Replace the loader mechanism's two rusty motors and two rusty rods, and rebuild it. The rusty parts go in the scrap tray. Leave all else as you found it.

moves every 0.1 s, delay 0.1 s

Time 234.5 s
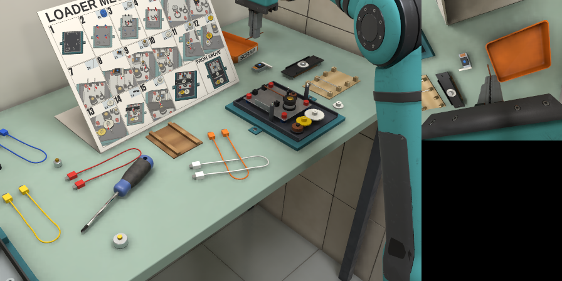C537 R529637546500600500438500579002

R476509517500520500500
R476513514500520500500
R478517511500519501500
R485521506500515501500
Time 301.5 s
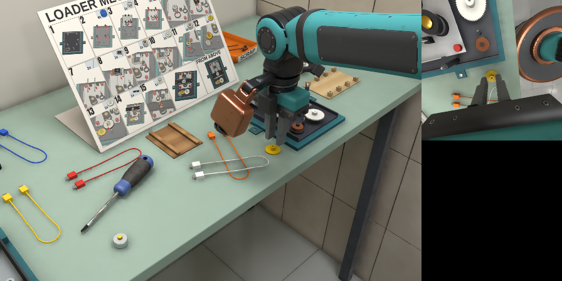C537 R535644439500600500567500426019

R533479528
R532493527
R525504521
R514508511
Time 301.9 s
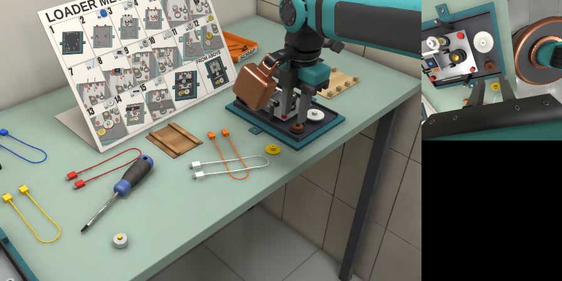C537 R546638450500600499567500426031

R506509504
hold
hold
hold
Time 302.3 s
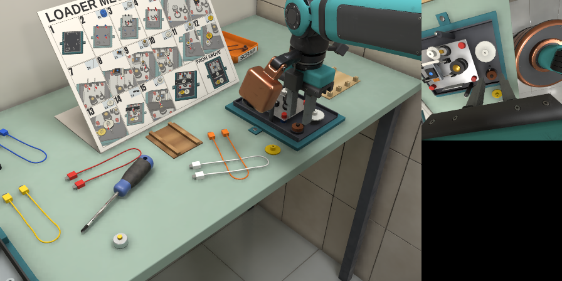C537 R548640451500600500567500426031

hold
R500505499
R500510499
R500514499
R500514499
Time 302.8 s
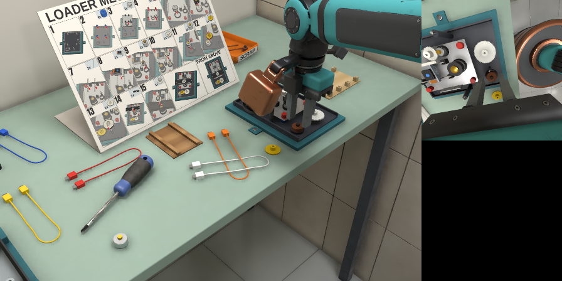C537 R548643451500600500567500426031

R501510499
R501505499
hold
hold
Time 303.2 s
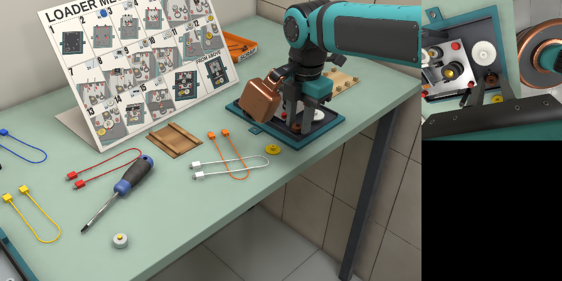C537 R548647451500600500567500426031

R500499499501501500469
hold
R500499499
hold
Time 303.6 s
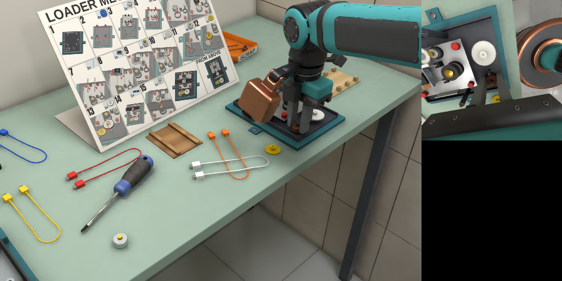C537 R548647451500600501566500425022

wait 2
R500495499
R501489500
R503480505500505500500
R505473514500511500500
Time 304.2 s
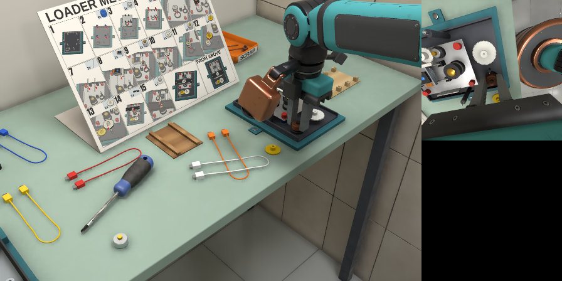C537 R548644451500600501566500425022

R510470530500517500500
R514472544500520500500
R518477555500522500500
R517481559500522500500
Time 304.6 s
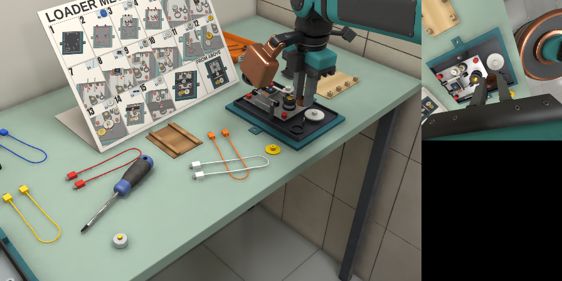C537 R552634466500600500546500411022

R516485561501522500500
R514487563501522499500
R511490563501522499500
R508491564501522499500
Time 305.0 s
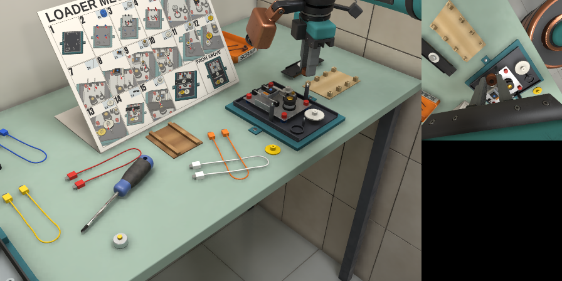C537 R557629486500600500523500403022

R503493564501522500500
R499494564501522500500
R492496564501522500500
R485498562501522500500
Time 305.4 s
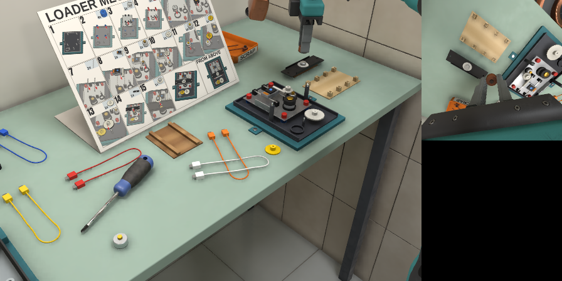C537 R557627512500600500491500400022

R476501559501522500500
R469504554501521500500
R460507547500521500500
R453510540500521500500
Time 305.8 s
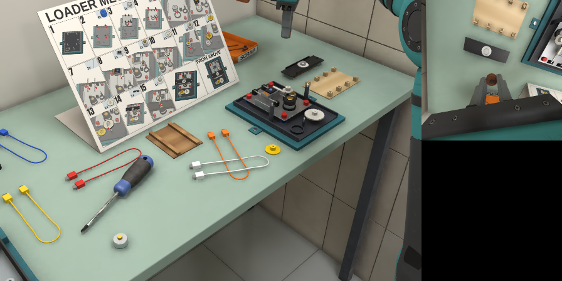C537 R548628531500600500468500405022

R447514532501522500500
R445519524501521500500
R448526515501519501500
R456532509501515501500
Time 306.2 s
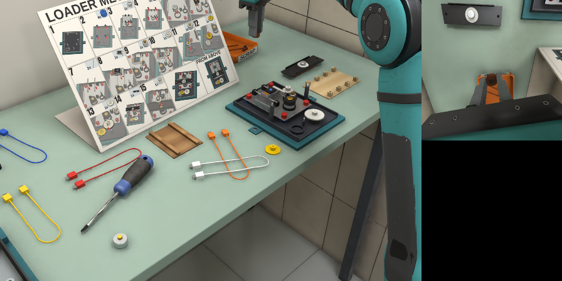C537 R529634542501600500443500418022

R471536504
R487533501
R497524499500501500500
R501513499
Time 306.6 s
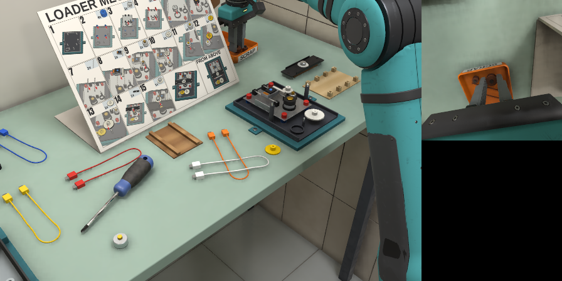C537 R519647544500600500435500424022

hold
hold
R501500499500500501514
R501500499500500501509
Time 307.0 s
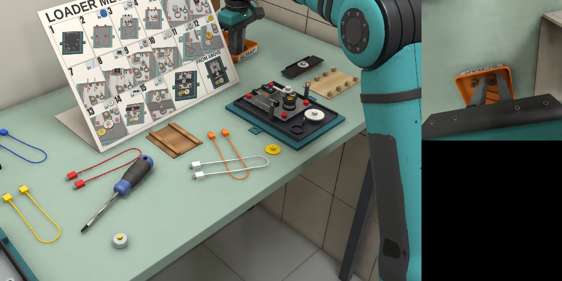C537 R519649544501600500435500424026

hold
hold
hold
hold
hold
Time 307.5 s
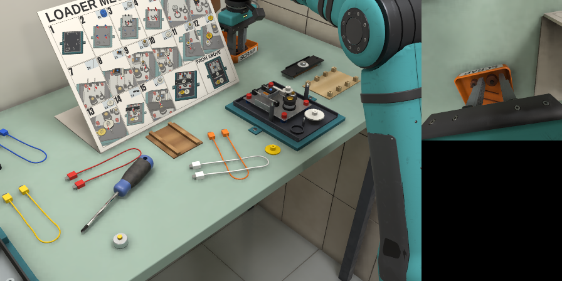C537 R519649544500600500435500424031

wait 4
R501488499
R503479498
R512471497
R525471494
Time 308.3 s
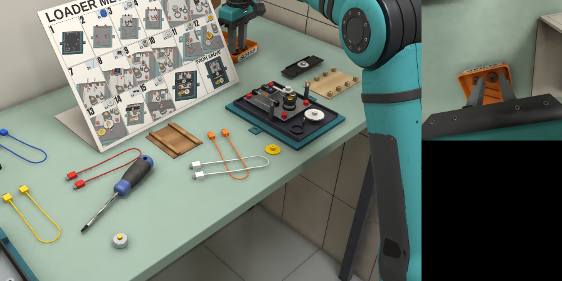C537 R520644544500600500435500424031

R540473489
R550476482
R552480471
R547484461
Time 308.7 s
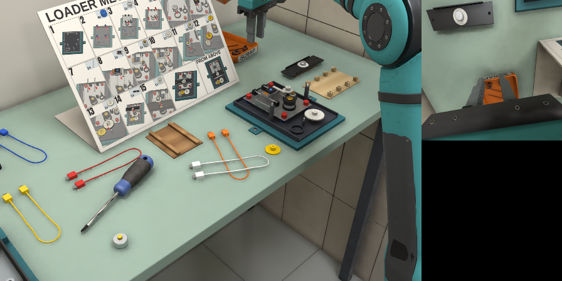C537 R534636540500600500435500424031

R535487450
R523488443500499499500
R510490439500494499500
R499492437500489499500
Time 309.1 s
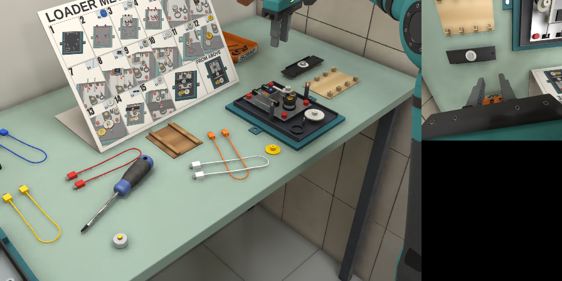C537 R546632519500600500436500423031

R491494437500485500500
R485495437499483500500
R480496438499482500500
R477497439499481500500
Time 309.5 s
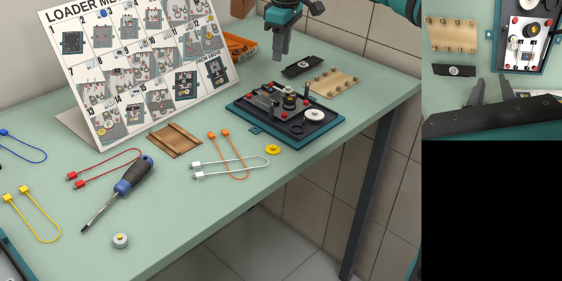C537 R542630500500600501451501413031

R474498441500481500500
R472498442500481501500
R470498442499482501500
R469498443499482501500
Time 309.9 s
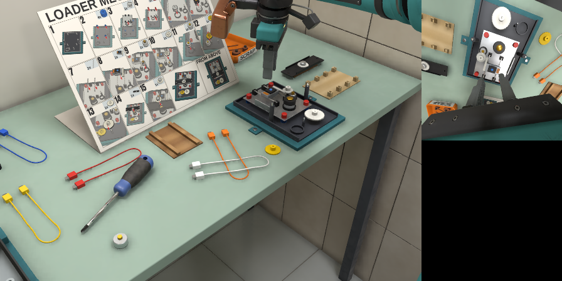C537 R533630478500600501473501404031

R467498444499481500500
R466499445500481500500
R465499445499481500500
R465500445499482501500
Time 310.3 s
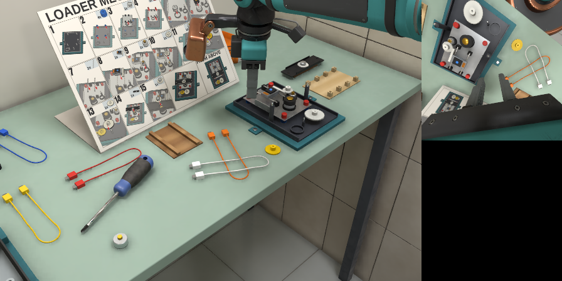C537 R521630458501600501496501400031

R464500445499482501500
R463500446499482501500
R463500446499481501500
R462500447499481501500
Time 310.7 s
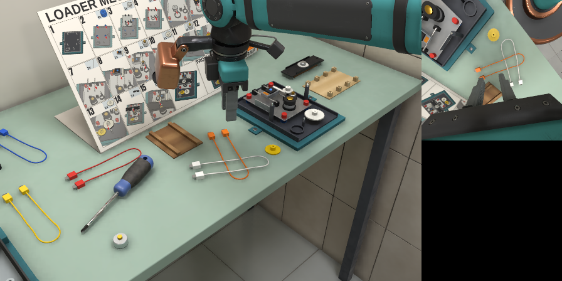C537 R507631436501600501522501402031

R462501447500481501500
R462501447500482500500
R462502447499482500500
R461503447499482501500
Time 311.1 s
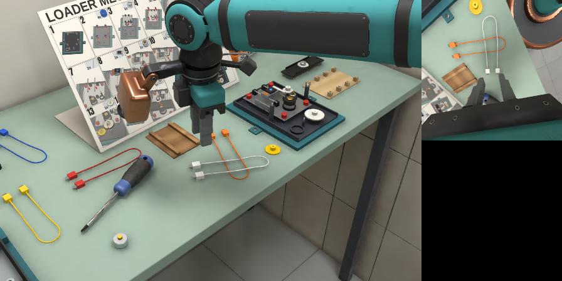C537 R494631417501600501544501410031

R461504447499481501500
R461504447499482501500
R461505447499485500500
R461507448499489500500
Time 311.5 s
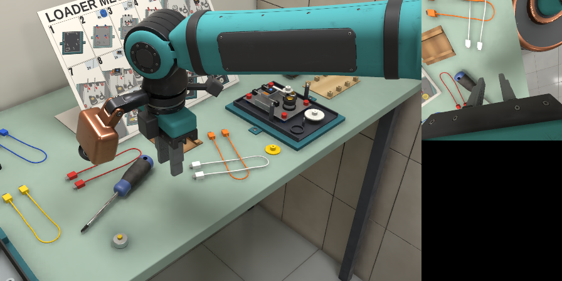C537 R480633398500600501563501422031

R462510448
R464513449499498501500
R470518457
R477520467
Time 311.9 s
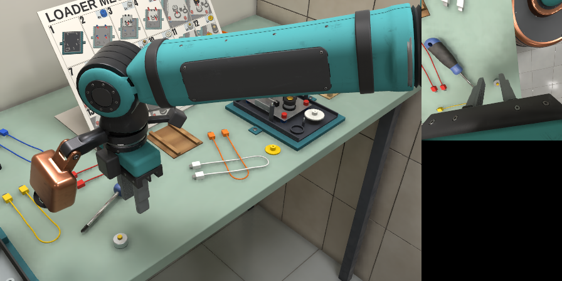C537 R469637382501600501567500426031

R487518481
R494513491
hold
R500502499
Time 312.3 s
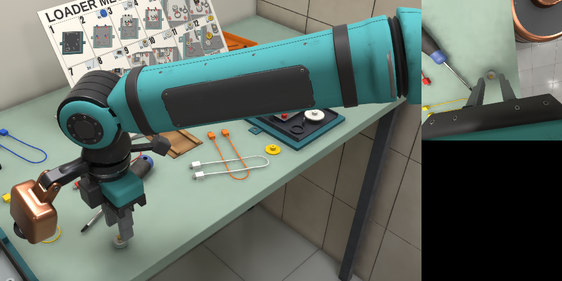C537 R464644376500600500567500426031

hold
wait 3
R500500499
hold
hold
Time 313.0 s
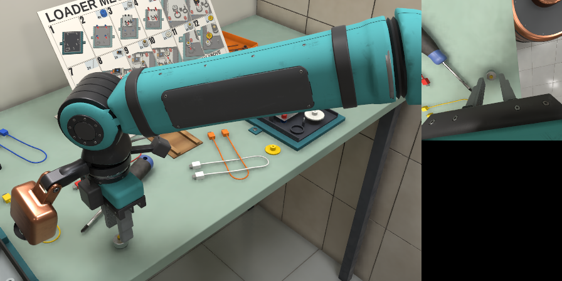C537 R464644376500600500567500426031

hold
R500503500
R500508500
R500513500
R500514499
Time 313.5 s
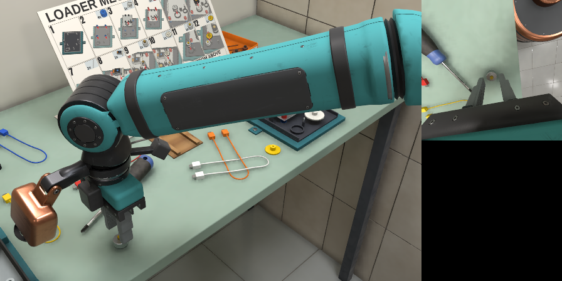C537 R464646376500600500567500426031

R501510499
R501505499
hold
hold
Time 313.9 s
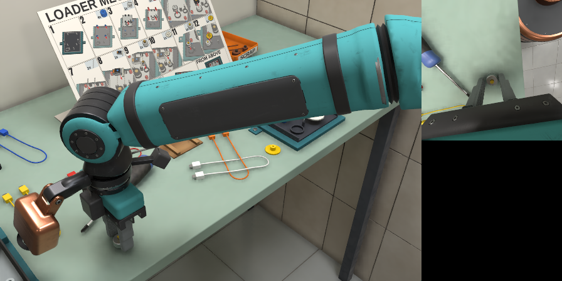C537 R464650376500600500567500426031

R500499499500500500469
hold
hold
hold
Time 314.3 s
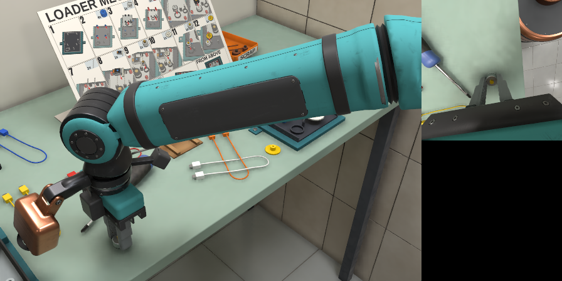C537 R463650376500600500567500426023

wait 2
R501494499
R502489500
R506479503
R512472509
R524469519
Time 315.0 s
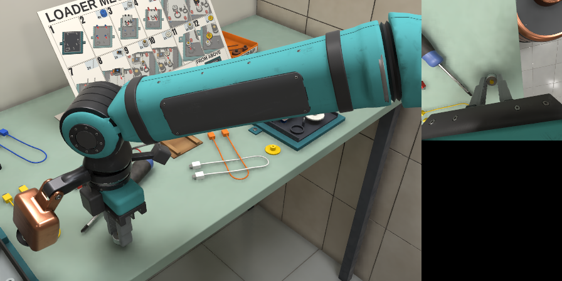C537 R464647377500600500567500426023

R536472530
R545477537
R548482540
R549487541
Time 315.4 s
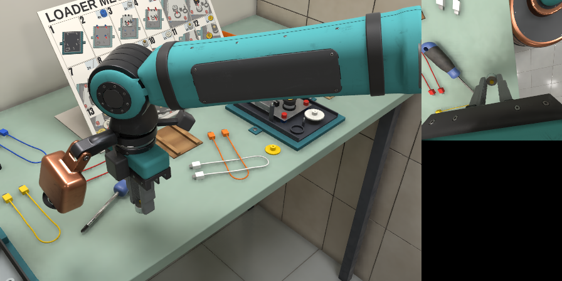C537 R475637386499600499567500426023

R549490542
R550492542
R550493542
R550495542
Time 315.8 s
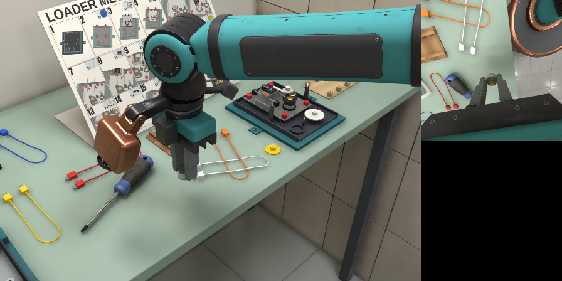C537 R492633402499600499567500426023

R550497542
R550498542
R550498542
R550500543
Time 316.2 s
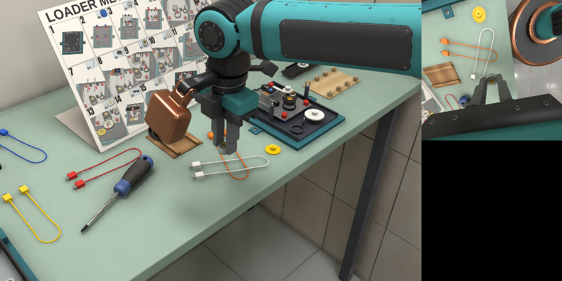C537 R512632419499600499567500426023

R550502543
R550504543
R550506542
R550508542
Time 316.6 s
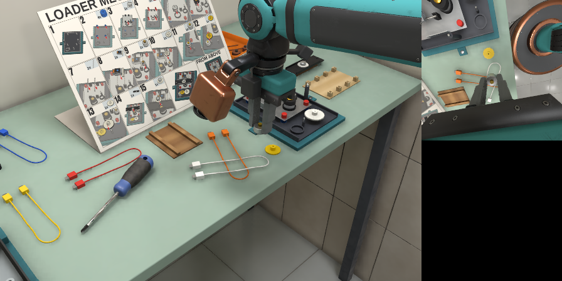C537 R527632433499600499567500426023

R548512540
R539516533
R529519524
R516516513
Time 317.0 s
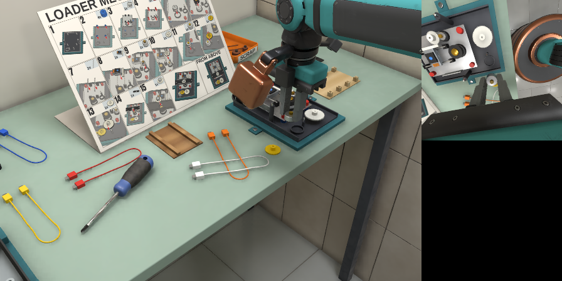C537 R544637448499600499567500425023

R507510506
R502505501
hold
R500500499
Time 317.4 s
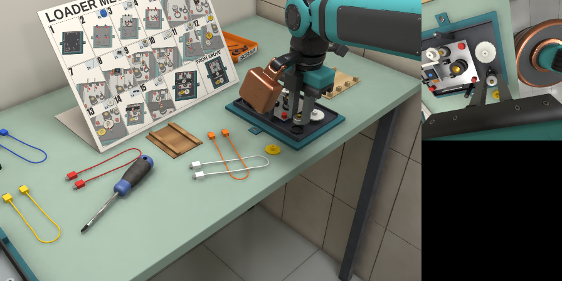C537 R548641451500600500567500426023

hold
hold
R500504499
R500510499
R500511499
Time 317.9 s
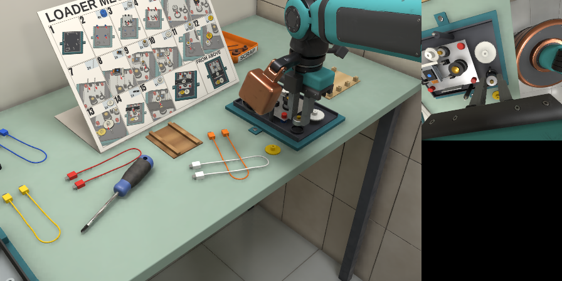C537 R548642451500600500567500426023

R500508499
R500505499
R500505499
hold
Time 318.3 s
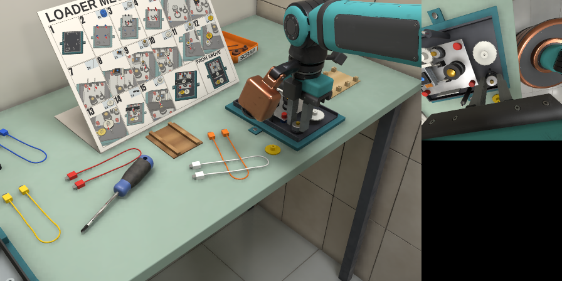C537 R548646451500600500567500426023

R500501499
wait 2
R500500499500499500514
R500500499500499500508
hold
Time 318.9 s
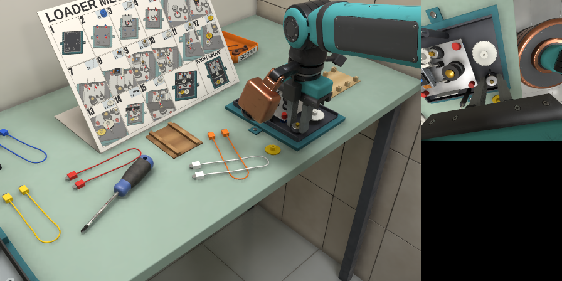C537 R548647451500600500567500426033

R501499499
hold
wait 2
R500492499
R499485498
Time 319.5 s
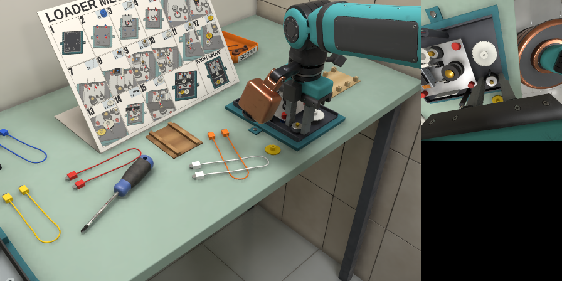C537 R548647451500600500567500426031

R493482493
R486484486
R475490477
R467496470500500500488
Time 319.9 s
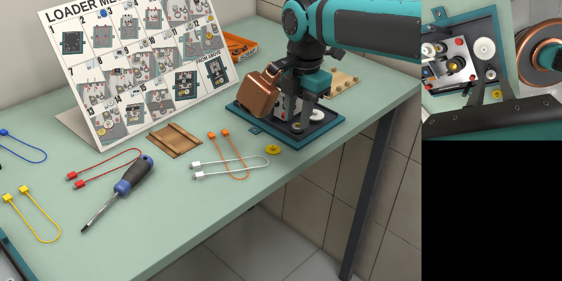C537 R546642449500600500567500426031

R468505471
R475511477
R486513487500500501500
R494511494
